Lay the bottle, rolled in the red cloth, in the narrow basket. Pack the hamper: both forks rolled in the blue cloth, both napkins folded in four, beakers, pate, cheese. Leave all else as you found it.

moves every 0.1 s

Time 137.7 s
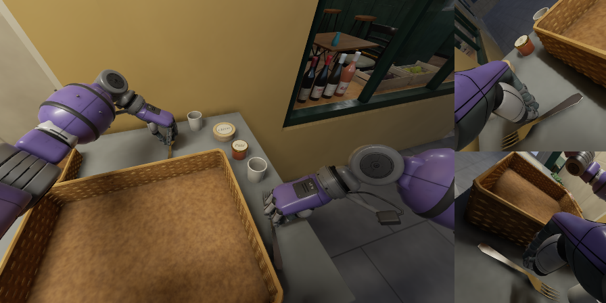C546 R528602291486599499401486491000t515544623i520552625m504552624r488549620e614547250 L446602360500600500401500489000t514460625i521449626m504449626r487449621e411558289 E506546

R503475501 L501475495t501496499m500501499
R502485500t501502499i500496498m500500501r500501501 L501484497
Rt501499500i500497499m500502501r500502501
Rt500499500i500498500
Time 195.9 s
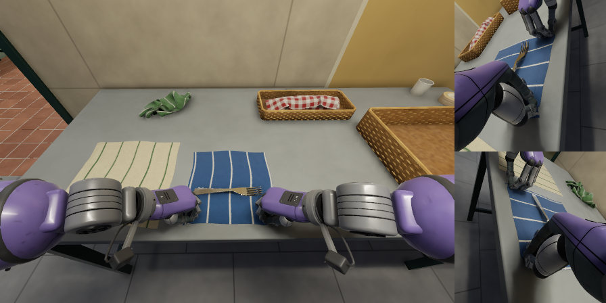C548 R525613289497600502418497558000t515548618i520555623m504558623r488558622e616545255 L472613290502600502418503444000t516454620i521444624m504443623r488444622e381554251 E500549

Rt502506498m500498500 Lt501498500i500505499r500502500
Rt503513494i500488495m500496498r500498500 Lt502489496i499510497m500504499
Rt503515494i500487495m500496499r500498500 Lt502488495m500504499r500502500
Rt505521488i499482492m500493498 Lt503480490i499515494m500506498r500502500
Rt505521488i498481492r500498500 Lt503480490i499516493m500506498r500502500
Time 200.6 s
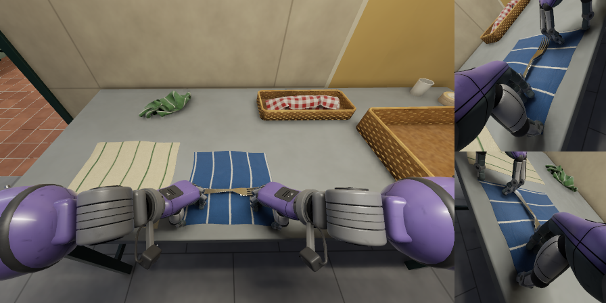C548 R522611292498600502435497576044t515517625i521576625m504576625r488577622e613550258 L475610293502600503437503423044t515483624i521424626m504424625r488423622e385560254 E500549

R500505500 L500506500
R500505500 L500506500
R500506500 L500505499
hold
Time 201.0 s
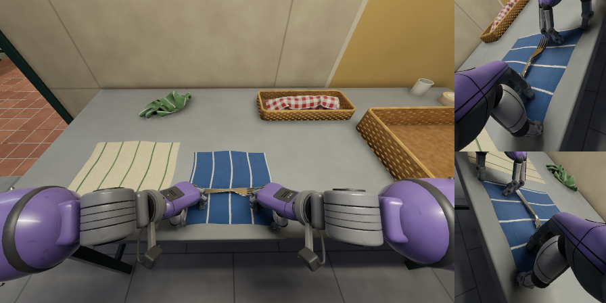C548 R522612292498600502435497576044t514517624i521576625m504576625r488577622e612551259 L475612293502600503437503423044t514483624i521424626m504424625r488423622e385561254 E500549

L500505500499500500500
hold
L499505500500500500500t502500501
Rt501503500i500498500m500498500r500497500 L499505500t502498501i500502500m500502500r500502500
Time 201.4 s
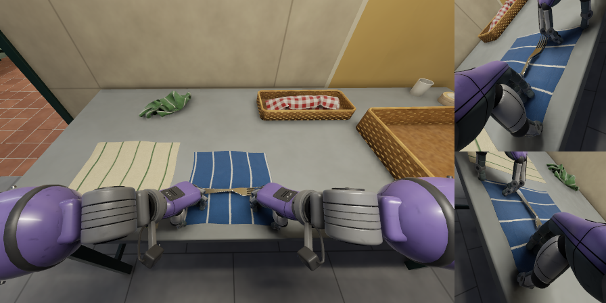C548 R522612292499600501435498576044t514517624i521576625m504576625r488577622e612551259 L475612293502600502437502423043t514482624i521424626m504424625r488423622e385561255 E500549

Rt501507499i500496499r500493500 Lt502494500i500504500r500507500
Rt502517497i500491498m500496499 Lt502485497i500509498m500504499
Rt503526494i499487497m500493498 Lt503477495i499512497m500506498r500505500
Rt503525494i499489498r500498499 Lt501500500i500500501m500502500r500499500
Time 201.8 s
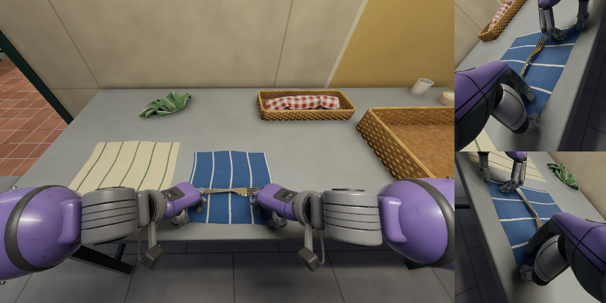C548 R522613292499600501435498576017t516535621i521564623m504570623r488570622e612551259 L475613293502600502437502423019t516466621i521435624m504429624r488430622e385561255 E500549

R500504501t502518495i500491498m500493499r500496500 Lt500505502i500498501r500502500
Rt500503500i500496500r500494500 Lt500501501i500501501m500502501r500505500
Rt499497502m500497501 Lt501489498i500507498m500505499
R501502499500500500500t499495503m500498501r500495500 L499504500500500500500t502480494i500514497m500508498r500504500
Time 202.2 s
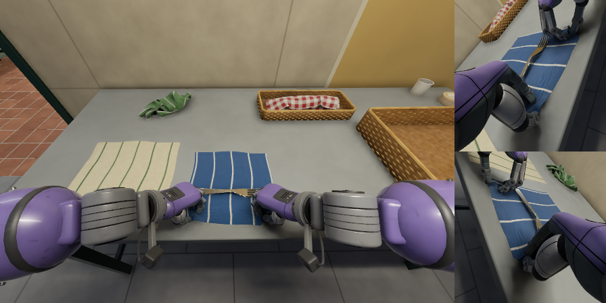C548 R522613292498600503435497576005t517542620i520559623m504565623r488564622e612551258 L475613293502600502436503423014t516464622i521438624m504432624r488434622e385561254 E500549

Ri500500501m500498501r500496500 L499503500501500500500t503473489i499517494m500511497r500503500
R501503499500500500500t499496502i500501501 Lt501484493i499511496m500509498r500504500
Rt499494502i500502501r500498500 Lt500494498i500507498m500505499r500504500
R501503500t499494502i500502501m500499501r500498500 Lt500501501i500504500m500500502r500504500
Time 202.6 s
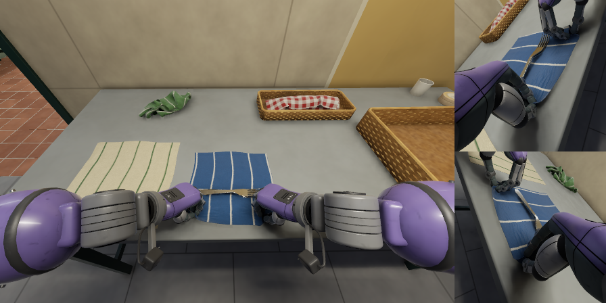C548 R522613292497600503434496575007t516540621i520559623m504564624r488560622e613551258 L475613293502600503436504423000t517455619i521442623m504441622r488439622e385561254 E500549

Rt499493502i500503501m500500501 Lt500504502i500503500m500498502r500504500
Rt499493502 Lt499506503i500502501
Rt499493502 Lt499506503i500501501r500503500
Rt499493502i501502501 Lt499505502i500500501m500499501
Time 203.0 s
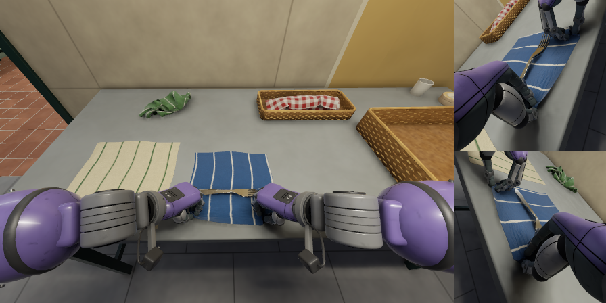C548 R522613292497600503434496575009t516538622i520561624m504563624r488559622e613551258 L475613293502600503436504423004t516460622i521443624m504439624r488442622e385561254 E500549

Lm500500501r500502500
Rt499495502i500501501m500500501 Lt500501501m500501501
Rt501508498i500494499m500496499 Lt500495499i500504499m500503500
Rt502522490i499486495m501492497r500499500 Lt501487495i500508497m500505498r500501500
Rt504533482i499479491m501488495r500498500
Rt504525486r500498500 Lt501494498i500506498m500503499r500502500
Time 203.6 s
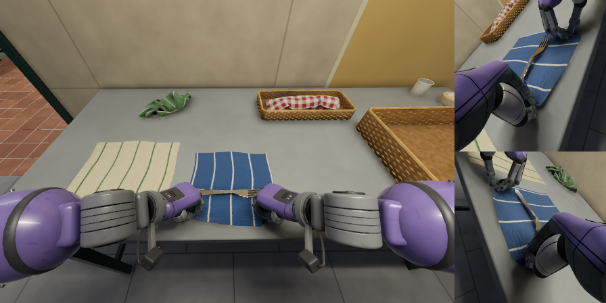C548 R522613292497600503434496575000t516551617i521556623m505556622r488558622e613551258 L475613293502600503436504423000t516457621i521444624m504443623r488445622e385561254 E500549

Rt504519489i499482492m500493498r500498500 Lt502485494i499511496m500503499
Rt505519488i499480491m500493498r500497500 Lt504473485i499519491m501507497
Rt500487507i499502502m500502503r500495500 Lt505468481i498522490m501508497
R501503499t499488507i498505502m500501503r500494500 Li501523489
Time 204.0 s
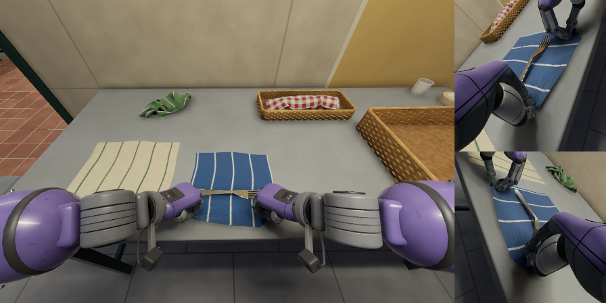C548 R522613292497600503434496575000t515552618i522555624m504554623r488555622e613551258 L475612293502600503436504423000t513456621i517443624m504447622r488446622e385561254 E500549

Rt500491507i499505502m500500503r500494500 Li502524489m500507497r500501500
Rm500497501r500494500 Lt506468480i499525488r500502500
Rt500500502m500496501 Li499526488m500504498
Rt500502501m500495500 Lr500502500
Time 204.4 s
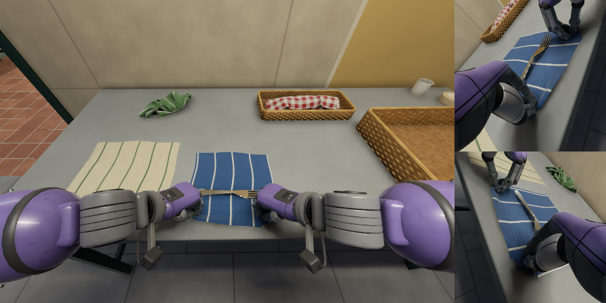C548 R522612292497600503434496575000t515545624i521560626m504553625r487547622e613551258 L475612293502600504437504423000t514451620i521444625m504450621r488448622e385561254 E500549

Rt500502500m500495500 L500504500499500500500t506472482m501505498
Rt501505498i499496499m500498499r500503499 Lt506475484m501507498
Rt502523490i499485495m500492496r500501500 Lt501512506i500498501m500496503r500502500
Rt505537479i498477490m501487493 L500503499t501508506i500501501m500500503r500504500
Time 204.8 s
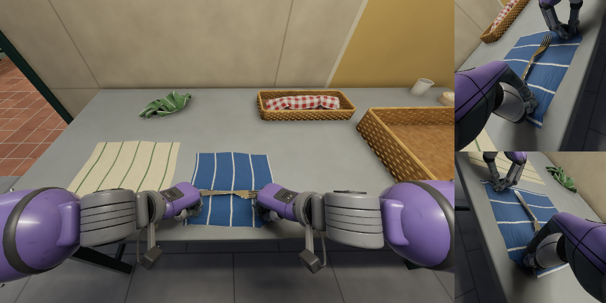C548 R522612292497600503434496575000t515548624i521557625m504550625r488548621e613551258 L475613293503600503437504423000t514449619i522447624m504449623r488450622e385561254 E500549

Rt506541474i498475488m501486492r500499500
Rt506538476m502489494 Lt501505503i499504500m500502501
Rt506526482i496482490m501493496 Lt501503503i499505500m500504501
Lt501502502i499506499
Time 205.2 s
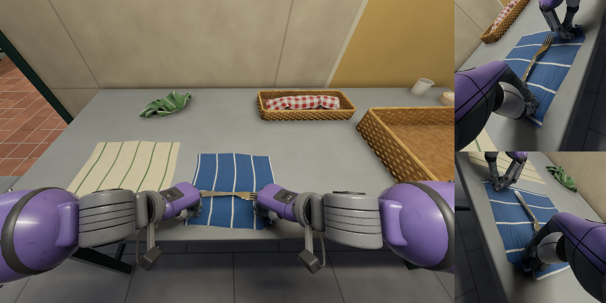C548 R522613292497600503434496575000t513564617i522551623m504542621r488547621e613551258 L475612293503600503436504423000t514451623i522447626m504451625r488453622e385561254 E500549

Ri497482491 Lt501499500i499506498m500501499
Lt503481491i497519492m501508496
R500500500500500500500 L500500500500500500500t505466481i496527487m501513493
Rt507523484 L500500500t506461475i494530484m502515492
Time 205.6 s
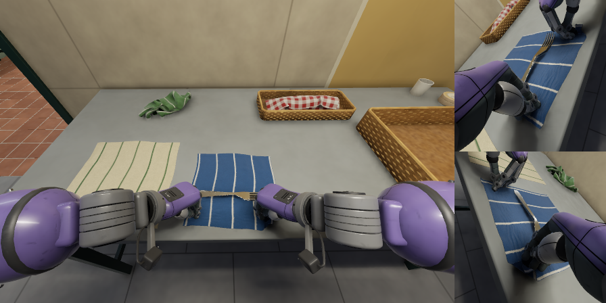C548 R522613292497600503434496575000t514564617i522550623m504541621r488547621e613551258 L475612293503600503436504423000t515448623i525451625m504452625r488453622e385561253 E500549

Lt506463476i493525486m501515492
Li495526486
Li495527485
hold
R500499501 L500499500
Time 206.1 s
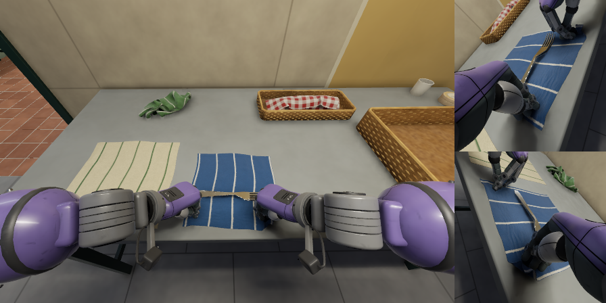C548 R522613292497600503434496575000t513567616i522549622m505541621r488547621e613551258 L475612293503600503436504423000t514445621i522450625m504453625r488453622e385561253 E500549

R501496502t507520485 L499497501
R501493504 L499494503
R502492504 L499493503499500500500
R502492504499500499500 L499493503499500501500
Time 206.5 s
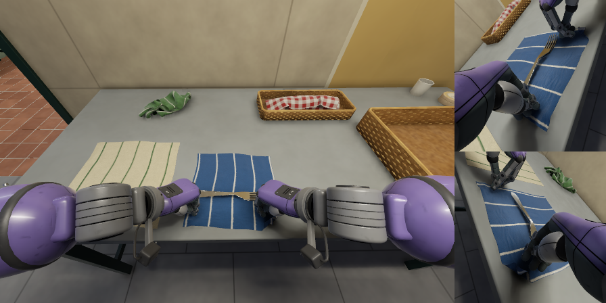C548 R523610293497600503434496575000t513567616i522549622m505541621r488547621e613550258 L475610294503600503437504423000t514445621i522450625m504453626r488453622e384560254 E500549

R502493504t502477508i499506503m499509504r500504500 L499493503
R501493505t501476509i500507502 L499493505t501512502i499499500m500497500r500496500
R501492508t500477509m499510504r500503500 L499492508t500512502i500499500
R501491511t501497502i500495496m499505502 L499491510m500497500
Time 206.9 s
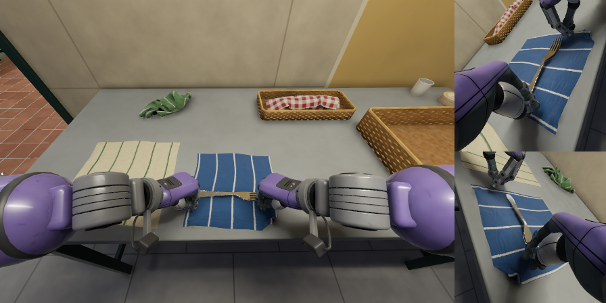C548 R523606296498600502434497575000t514563617i522552623m505542620r488551621e613548259 L474606296502600503436503423000t514448621i523450626m503451625r488450622e385558256 E500549

R500491512t500489505i500499499m498507503 L500491511t500503499i500504499m500500499
R500492512t499483507i500503501m498508504 L500492510t499505500i500501500m500499500
R501491512t499482508i500505502 L499492510t498506501i501500500
R501492510i501504501m498507503 L499492509
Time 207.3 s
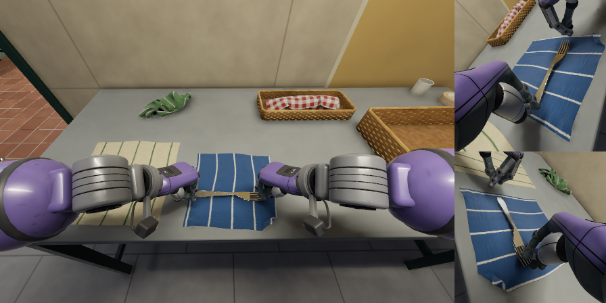C548 R523603301498600502434497575000t514562618i523551622m504543621r488551621e613546261 L474603300502600502436503423000t514449620i523451625m503452624r488449622e385557258 E500549

Rt499484506m498507503 L499495505t498505501
Rt498483506i501504502m498507503 Lt497505500m499498501
Rt498484505i501504502 Li501498501
Rt498485505i502504502 Li502497501
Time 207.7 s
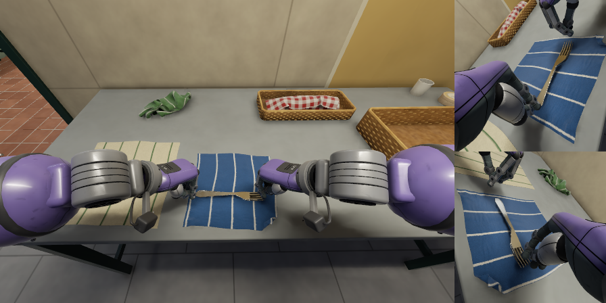C548 R523602302498600502434497575000t514560619i523552623m503545621r488551621e612545261 L474602302502600503436503423000t514451619i524452625m503452624r488449622e385556258 E500549

R500500499t497484505i503504502m499507503r500501500 L501501499t497506501i502495502m500496502r500499500
R500501495500499500500t497478506i502509502m498512503r500506501 L501502497499501500500t496516503i502488503m499489503r499491501
R501502492500498500500t496469506i502514502m498518503r500513501 L502503494499502500500t496528503i501478504m498478504r500480500
R501503491500497500500t497472504i501517501m498519502r499515500 L502504493500502500500t496530501i500476502m499477501r500478500
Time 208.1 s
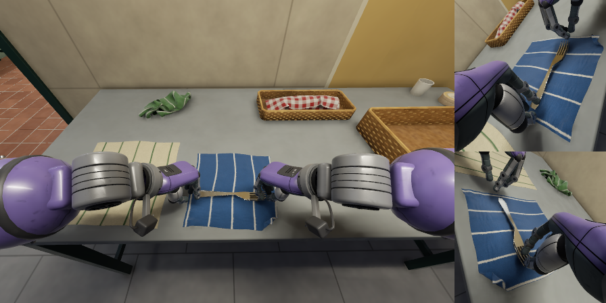C548 R523602300498600502433497575000t513545623i526560625m502554623r487558622e613545260 L474602300502600502435503424009t511465621i526441628m502441627r487440623e385556258 E500549

R501502491500497500500t498478502m499514501r500510499 L502504493t500519500i499482500m501486499r501485499
R501502491500497500500t501490500i499505500m499509500r501505499 L502503494500502500500t501509501i498489500m502491499
R501502491500497500500i498501500r501503500 L502503493t502502501i498493498m501496499r500498500
R501502491500497500500t502499500m500503500 L502503493500502500500t502500501i498497498r500499500
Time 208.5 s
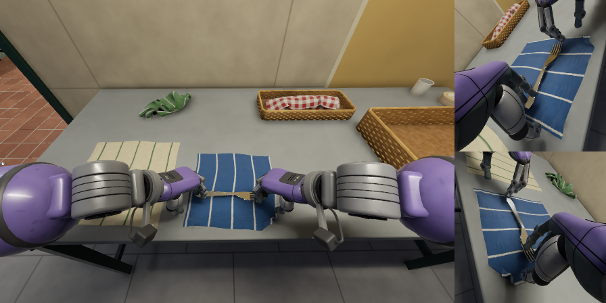C548 R524603296498600502430497571031t512524625i525571625m501569624r488569621e614545258 L475604297502600502433503425045t511484622i524422629m503425626r488425622e385557257 E500549

R500502492499497499500i497499500 L502503493500502500500t502499501i498500498
R500502494 L503504493500502500500i499503498
R500502497500499500500t501500500 L502503494t501499501i499503499m501500500
L501501497500501500500t501499501
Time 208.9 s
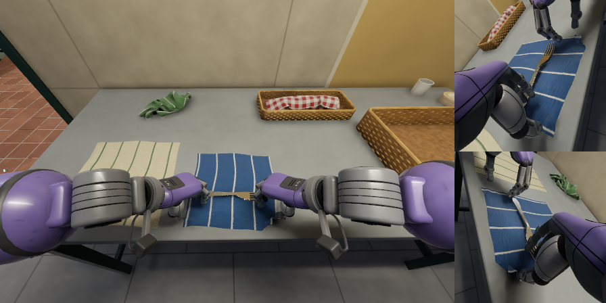C548 R524604293498600502428498569032t514524625i522570625m501571624r488570622e615545257 L476605294502600502431503427043t513482623i522424626m504425626r488424622e385558257 E500549

R500500499i499500500
Rt501500500
R500500500 Lt501500501i499500499
Lt501497501i499504500m500503500r500503500
Lt501494500i499507499m500503499
Lt501499500i500502500m500502500r500501500
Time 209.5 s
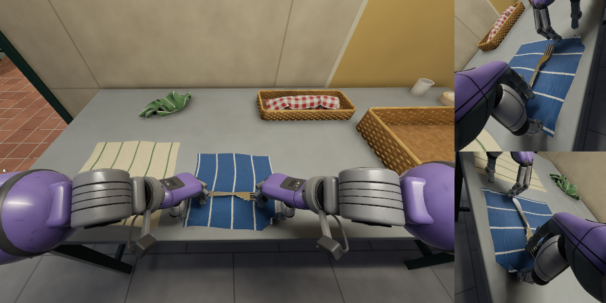C548 R524604293498600502428498569032t514524625i521570625m501571624r488570622e615545257 L476605294502600502431503428039t514481624i521427626m504426626r488426622e385558257 E500549

Lt500496500i500503500m500504500r500504500
Lt501491498i500506499m500503499r500507500
Lt500499500i500502500m500501500r500501500
Lt500497500i500505500m500505500r500504500
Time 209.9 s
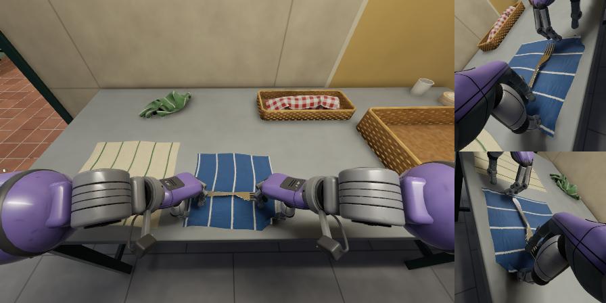C548 R524604293498600502428498569032t515524625i521570625m501571624r488570622e615545257 L476605294502600502431503428027t515473623i521433625m504430625r488432622e385558257 E500549

Lm500504500r500505500
Li500504500m500505500
L500499500501500500500t500497500m500504500
Lt500497500
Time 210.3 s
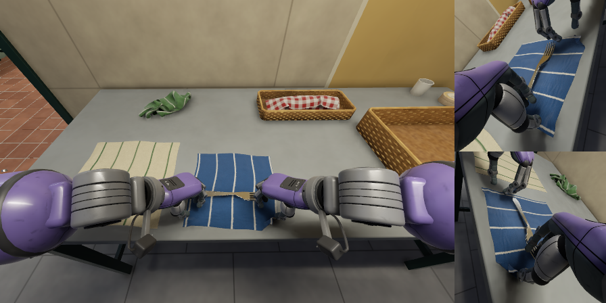C548 R524604293498600502428498569032t515524625i521570625m501571624r488570622e615545257 L476605294502600502431503428022t515473624i521436625m504435625r488436622e385558257 E500549

L500500500t500495499i500504499
Lt500501500i500501500
Lt500497499i500502499m500501499 B498500500
Lt501488497i500506498m500504499 B489498502
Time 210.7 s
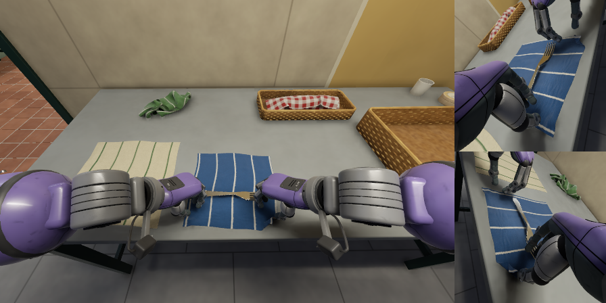C549 R524604293498600501428498569032t515524625i521570625m501571624r488570622e615545257 L476605294502600503431503428015t515469623i521439625m504438625r488436622e385558256 E500549

Lt500501500i500499500m500499500 B480496504
Lt500496499i500502500m500501500 B478495505
Lt499506502i500495502m500498501 B486497503
Li500497501
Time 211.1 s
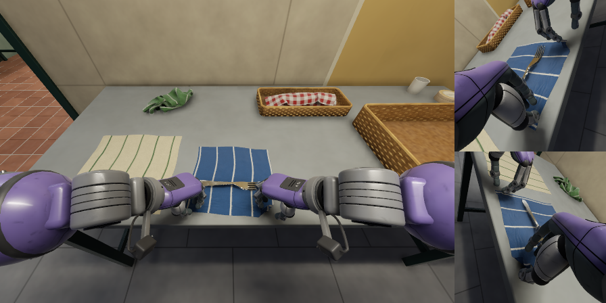C548 R524604294498600502428497569032t515524625i521570625m501571624r488570622e615545258 L476605295502600503431504428013t515466623i521439625m504438625r488436622e385558258 E500549

hold
hold
hold
hold
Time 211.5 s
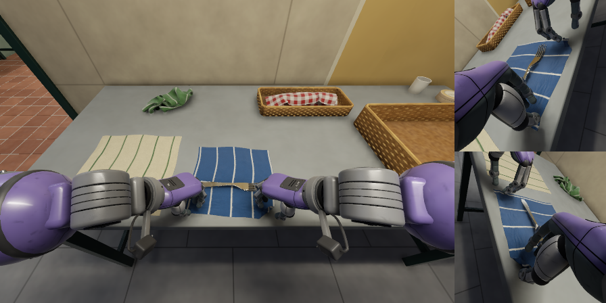C548 R524604293498600502428498569032t515524625i521570625m501571624r488570622e615545257 L476605294502600503431503428016t515469624i521437625m504437625r488436622e385558257 E500549

hold
hold
hold
hold
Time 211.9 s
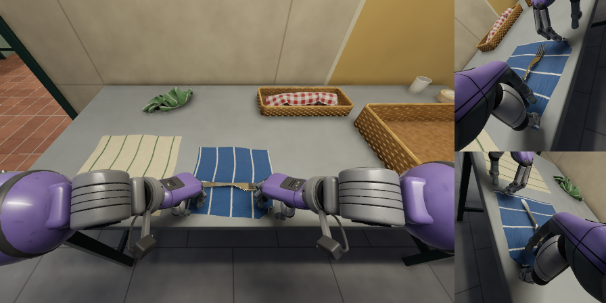C548 R524604293498600502428498569032t515524625i521570625m501571624r488570622e615545257 L476605294502600503431503428016t515469624i521437625m504437625r488436622e385558256 E500549

R500501501 L500501502t500505500i500495500m500495500r500495500
R500502502500499500500 L500503505500501500500t500511500i500489500m500489500r500490500
R500502503500498500500 L501504506t500512500i500488500m500488500r500489500
R500502503500498500500 L501503506499502500500
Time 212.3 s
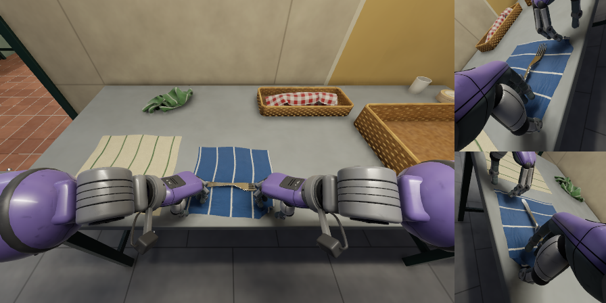C548 R524605294498600502427498568032t515524625i521570625m501571624r488570622e615545257 L476606296502600503430503428035t515478624i521428625m504428625r488427622e385558257 E500549

R500502503 L501503506i500497500m500497500
R499502503500499500500 L501503505500501500500
R499502502500498500500 L501503505500501500500
R500502502 L500503505
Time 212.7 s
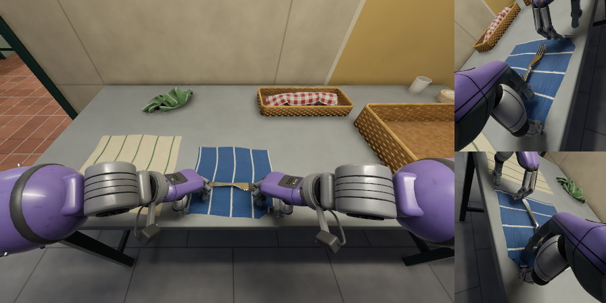C548 R524606295498600501425498566032t515524625i521570625m501571624r488570622e614545258 L477608299502600502429503430042t515482624i521425625m504425625r488424622e386559258 E500549

L500502503500501500500
hold
hold
R500507500 L500506500
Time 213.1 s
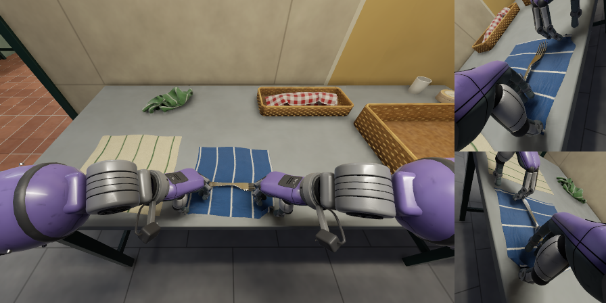C548 R524606296498600502425498566032t515524625i521570625m501571624r488570622e614545258 L477608299502600502428503430042t515482624i521425625m504425625r488424622e386559258 E500549

R500513500 L500511500
R500512500 L500510500
R500508500 L500506500
R500506500 L500505500
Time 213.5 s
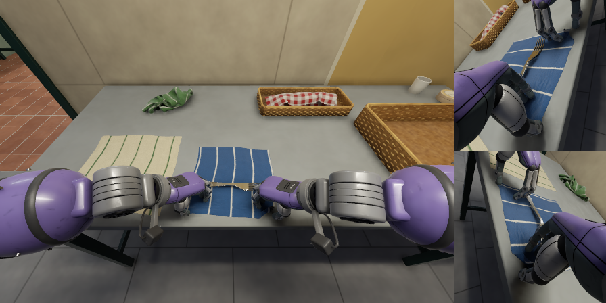C548 R524611296498600501425498566032t515524625i521570625m501571624r488570622e614548258 L477612299502600502428503430042t515482624i521425625m504425625r488424622e387560258 E500549

R500505500 L500505500
R500503500
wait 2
Rt501501500 Lt501499501
L499503500500500500500
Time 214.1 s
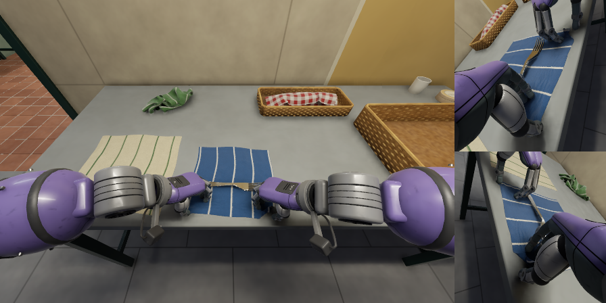C548 R524612296498600502425498566031t515524625i521570625m501571624r488570622e614548258 L477612299502600502428502430042t514482624i521425625m504425625r488424622e387561258 E500549

R500501501
L500504500t501500500
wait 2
Rt500501499
Lt501497500i500503500m500503500r500503500
Lt501495500m500502500r500506500
